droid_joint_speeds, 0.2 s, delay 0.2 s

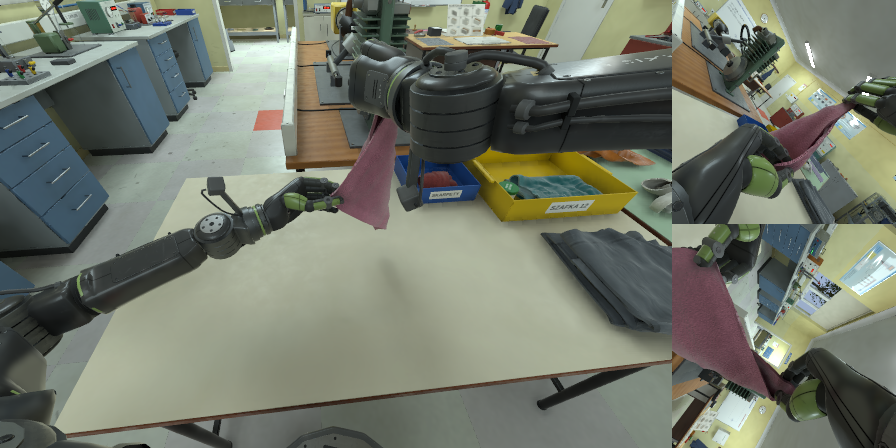R joints 127 23 -105 114 32 -61 14, 549 6 402, 95 -28 -12, 28 96 -1, 0, tips 16 44 122, 21 58 125, 4 56 124, -12 53 122, -28 56 109. L joints 39 57 -51 115 147 -5 5, 482 78 223, 0 -100 3, -100 -1 -8, 0, tips 16 -42 123, 21 -58 125, 4 -55 124, -12 -54 122, -28 -56 109. Torso joints 336. Base. Head 10 44. Camera 103 16 529, 71 12 -70, 17 -98 0

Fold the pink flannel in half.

[0.05, 0.49, -0.06, 0.08, 0.22, 0.91, -0.39, 1.00, 0.000, 0.000, 0.000, 0.000, 0.000, 0.000, 0.000, 0.000, 0.000, 0.000, 0.000, 0.000, 0.000, 0.000, 0.000, 0.11, -0.05, 0.13, -0.25, 0.03, -0.66, 0.02, 1.00, 0.000, 0.000, 0.000, 0.000, 0.000, 0.000, 0.000, 0.000, 0.000, 0.000, 0.000, 0.000, 0.000, 0.000, 0.000, -0.001, 0.000, 0.000, 0.00, 0.00, 0.00]
